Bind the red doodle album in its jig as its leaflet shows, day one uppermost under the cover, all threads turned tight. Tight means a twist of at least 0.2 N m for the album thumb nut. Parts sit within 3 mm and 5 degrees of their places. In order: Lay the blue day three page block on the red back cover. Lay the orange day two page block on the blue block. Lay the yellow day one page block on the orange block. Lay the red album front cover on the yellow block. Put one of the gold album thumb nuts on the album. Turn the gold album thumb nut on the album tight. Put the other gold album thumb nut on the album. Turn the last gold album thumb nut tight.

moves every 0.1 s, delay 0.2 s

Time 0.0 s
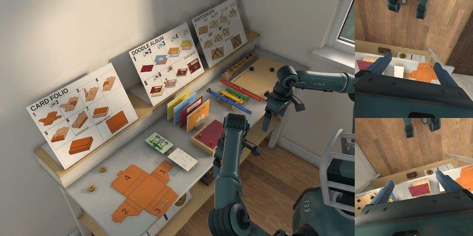C544 R600710466501600500429500429110e673671467 L551720419500600499429499429110e539678346

hold
R500498500 L500498500
R500492500e500492500 L500492500e500492500
R500484500e500483500 L500484500e500483500
R500478500e500479500 L500478500e500479500
R500474500e499479499 L500474500e501479501
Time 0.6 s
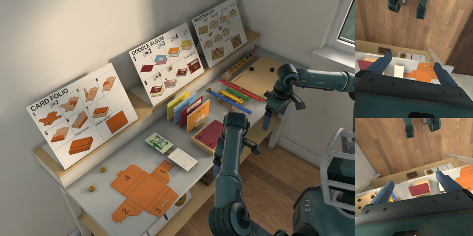C544 R600707466501600500429500429110e673669467 L551718419500600499429499429110e539676346

R500477500e499480499 L500477500e501479500
R500481500e500480500 L500480500e500480500
R500481500e500480500 L500481500e500480500
R500480500e500480500 L500481500e500480500
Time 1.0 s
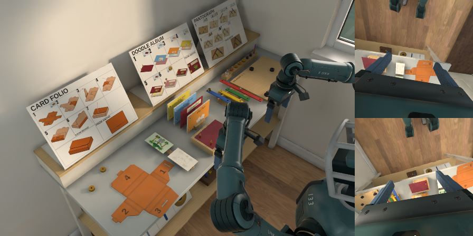C544 R600697466500600500429500429110e673660467 L551707419500600499429499429110e539667346

R500479500e500480500 L501480500e500480500
R500480500e500480500 L500480500e500480500
R500482500e500480501 L500481500e499480500
R500486500e501480502 L500485500e498481500
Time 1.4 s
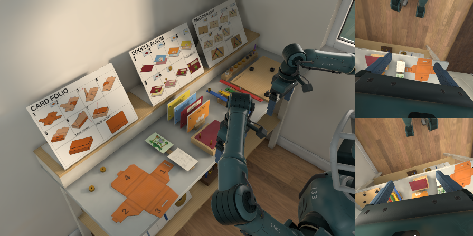C544 R600688466500600500429500429110e673651467 L551698419500600499429499429110e539658346

R500493500e501488501 L500493500e499488499
hold
hold
hold
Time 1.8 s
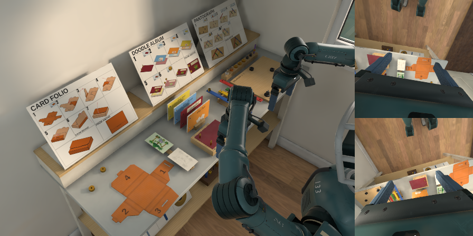C544 R600683465501600500429500429110e673643467 L551694419500600499429499429110e539651346

hold
hold
B503499500
B511495501
B522491502
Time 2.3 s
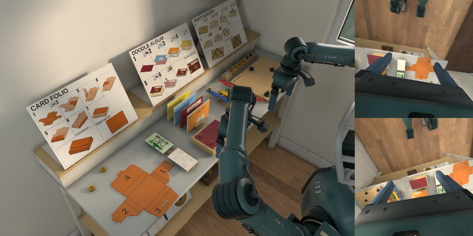C544 R600683466501600500429500429110e673644467 L551694419500600499429500429110e539651346

B532487503
B541484504
B548481505
B554479506
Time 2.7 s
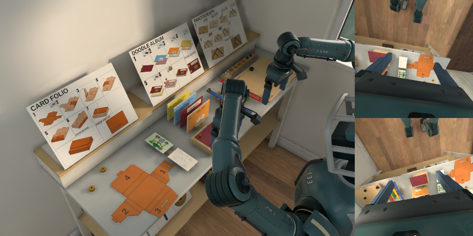C544 R595683476500600500430500429110e669644476 L546693429500600499430500429110e535651353

B558477506
B560476506
B561476506
B560477506
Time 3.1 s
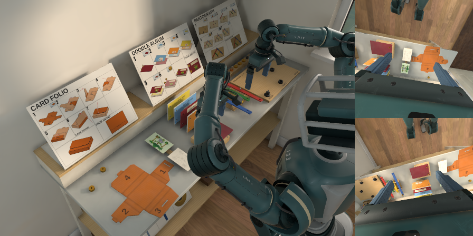C544 R582683499501600500431500428110e657644499 L534694451500600499431500428110e526651374

B556478506
B551480505
B544482505
B537485504
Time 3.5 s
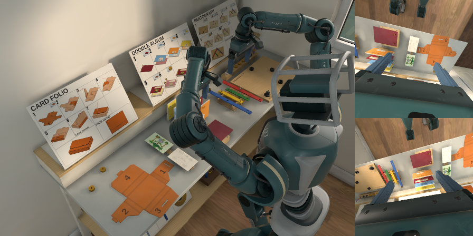C544 R569683523501600500432500426110e643644525 L522694474500600499432499426110e514651398

B528489503
B519493502
B508497501
hold
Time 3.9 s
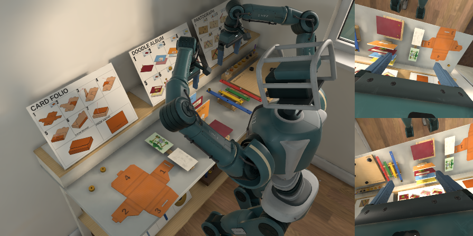C544 R561683538501600499433500426110e634644542 L514694488500600499433499426110e507651413

hold
hold
hold
R497511506494505500460 L490508498501492498460
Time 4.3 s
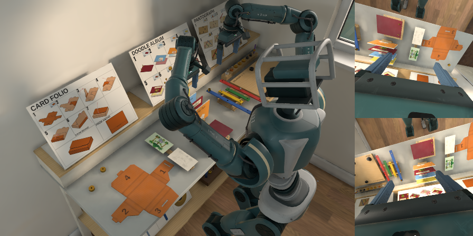C544 R560683538500600500433500426110e633644544 L514693488500600499433499426110e506651415

R495521510488511499460 L481516495502484497460
R492529515484515499460 L473522494503479496460
R491532517482517499460e497520521 L470524493504476495460
R491533518481517499460e497524523 L470525492504474494460
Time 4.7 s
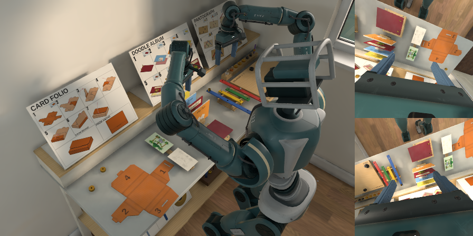C544 R559689541501599488425492434092e632647547 L508698487503600501446503416091e504653413

R490533518481518499460e498532527 L468526491503474494460
R490533518481518499460 L468526492503474495500e492513483
R490533519480518500467 L468526493504474495500
R490532518481518500500e500536521 L468525492504474495500e489521484
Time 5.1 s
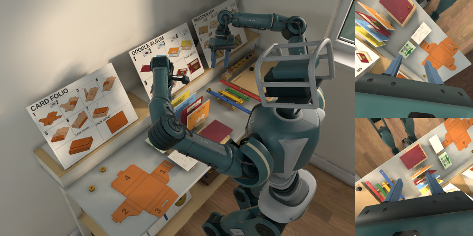C544 R554704549496592460411479460056e631658558 L495709484510599509483511402055e498660405

R489532519481518499500e499537519 L468525492503474495500e489523485
R488533520481518499500 L467526493503474495500e490523486
R489532520481517499500 L468525493504474495500e491523487
R489531520481517499500 L468525492504474495500e493521487
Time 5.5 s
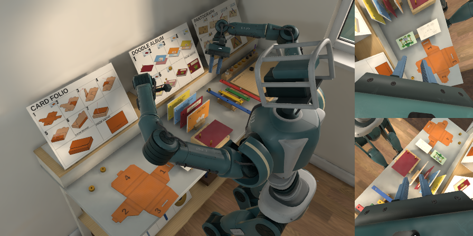C544 R550718557483576438404473494028e631673567 L481721480512598519523516404038e494668398

R488531520481518499500 L467525492504474495500e494520489
R488531520481518500500 L467526492503475495500e494522490
R488532521481518500500 L467526492503474495500
R488531522481518499500 L467525493504474495500
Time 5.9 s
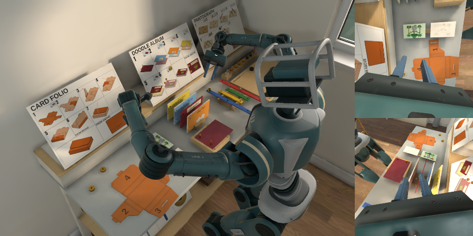C544 R545732566465557425406478527028e629686571 L466732477510595529560517422038e491677392

R488532522481518499500 L467525492504474495500
R486536519482517499500 L467525492504475495500e497518495
R485539515484515499500 L467525491504475496500
R486535504490510500500 L466525491503474495500
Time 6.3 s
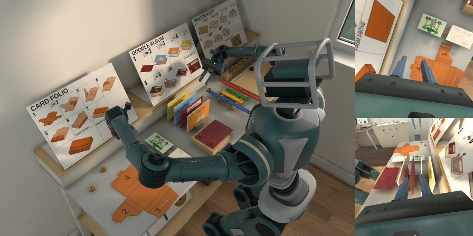C544 R539746575445535424417492556028e626701573 L452743473505593537587515452038e489685390

R489527495496504500500 L466525492503474495500
R494515494 L467525492504474495500
L467526491504474495500
L467527491504474495500
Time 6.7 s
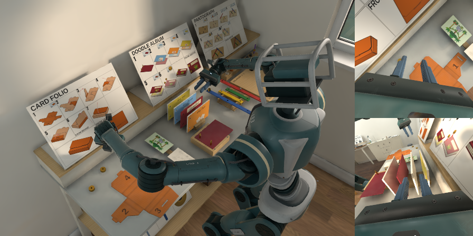C544 R534760576437526427425500566028e621714572 L437755470496591541599509490038e487691390

L468529491503476496500
L477529494502483498500
R500500500 L488527497501491499500
L496516499
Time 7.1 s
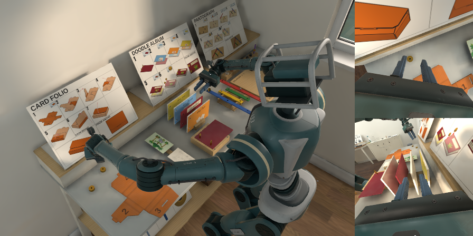C544 R534760576437526427425500566028e621715572 L423767466487589543596501527038e485697394

L499506500500499500500
hold
hold
R495504491
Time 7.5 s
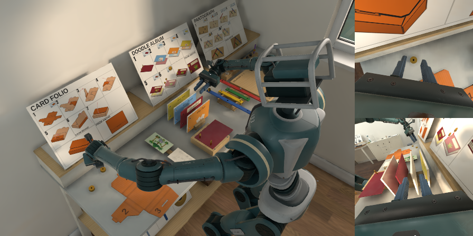C544 R534760576437526427425500566028e621715572 L421773466486589543595500533038e485701397

R490507483e498498500
R487508482500501500500
R488505486
R493503492
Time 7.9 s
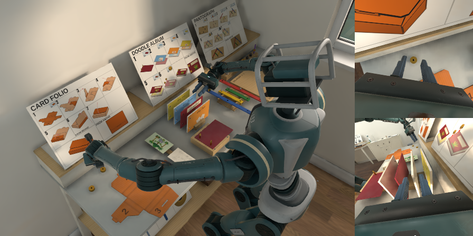C544 R531762571437526427425500566028e620715572 L421773466485589543595500532038e485701397

R498501497
hold
R500500500500500500472
hold
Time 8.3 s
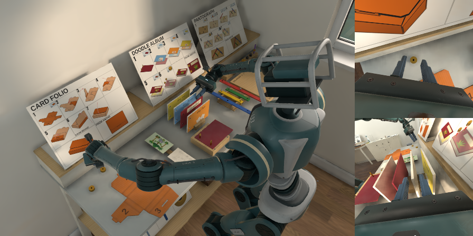C544 R528764568436526428425500566028e620715572 L421773466485589543595500532038e485701397

R500500500
hold
hold
hold
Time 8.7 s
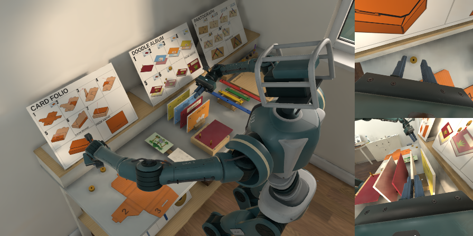C544 R528764568436526428425500566006e620715572 L421773466485589543595500532038e485701397

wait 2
R500484500
R500467500
R501453500
R501448500e512471503 Le500500500
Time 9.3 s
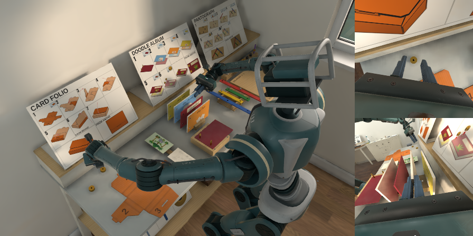C544 R528759568436526428425500566005e620714572 L421773466485589543595500532038e485701397

R503448497497500498500e512468501
R507453493493500493500e513473500
R512471487489501487500e514482500 Le500496501
R516491483485501483500e512488500 L500499500
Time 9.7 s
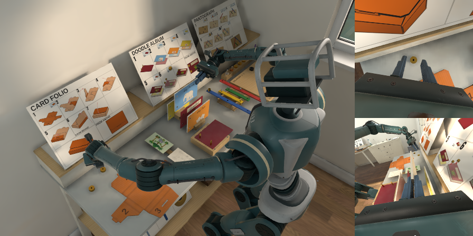C544 R529737567437526427425504566005e626701573 L421773465485589543595500532038e485701397

R517501481483501481500
R518504481483501481500
R518504481483501481500e515504501
R518505481483502480500
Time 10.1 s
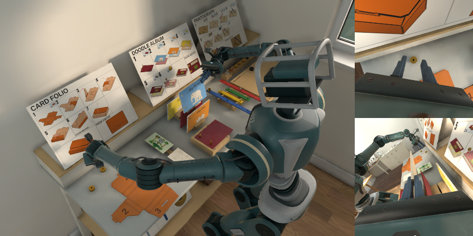C544 R536733560442526423432538563005e632695573 L421773466485589543595500532038e485700397

R518506481483502480500e514506501
R517507481484501480500e514506500
R517513482484501480500e511506500
R516518482484501480500e510510500
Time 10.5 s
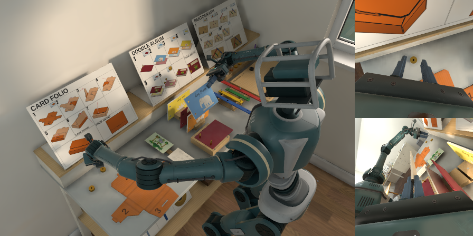C544 R544736552447522418451571551005e638696574 L421773465485589543595500532038e485700397

R515524482485501480500
R514531482485501479500e502516501
R514538483485501478500e500519501
R513542484487501479500
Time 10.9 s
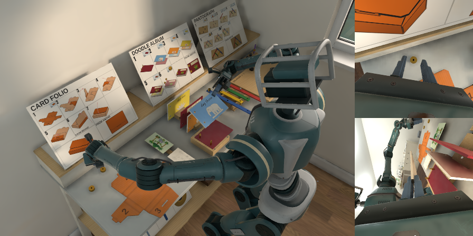C544 R551744543452518414477592532005e642700574 L421773465485589543595500532038e485700397

R511538486489501483500e495520500
R508529489491501487500e499518499
R505516494495500492500
hold
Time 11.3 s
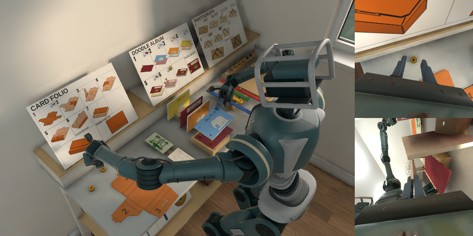C544 R556761537456515412506599514005e641709574 L421773465485589543595500532038e485700397

hold
hold
hold
hold
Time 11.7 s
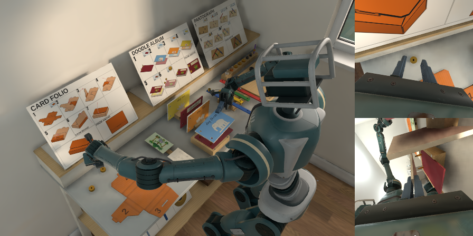C544 R557764536457515411511599512005e641711574 L421773466485589543595500532038e485699397

R499504499
R499509498499501500500
R500510499
R500509500
R500510500
